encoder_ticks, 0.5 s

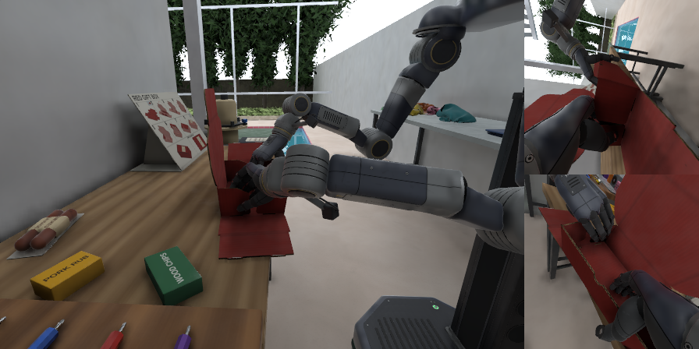R joints 2 31 -18 83 23 -78 -15, 549 -54 799, -6 4 -100, 83 56 -3, 70, tips 15 4 125, 21 89 125, 4 90 125, -12 90 122, -27 91 109. L joints 39 33 -47 73 79 -59 -111, 603 122 811, 66 -22 -71, 6 97 -24, 0, tips 13 -40 124, 21 -53 125, 4 -54 126, -13 -56 122, -28 -60 109. Torso joints 526. Base. Camera 521 658 1064, 7 -95 -32, -100 -7 -1
2076,2398,1839,2987,2310,1156,1881,70,15,4,125,21,89,125,4,90,125,-12,90,122,-27,91,109,2492,2428,1509,2883,2947,1378,788,0,13,-40,124,21,-53,125,4,-54,126,-13,-56,122,-28,-60,109,526,0,0,2048

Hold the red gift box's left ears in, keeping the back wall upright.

2069,2439,1843,2928,2332,1112,1882,74,14,4,124,21,89,125,3,97,126,-12,90,122,-27,92,108,2487,2420,1513,2861,2957,1386,759,0,16,-57,118,21,-45,122,5,-48,123,-12,-53,121,-27,-58,109,525,0,0,2048
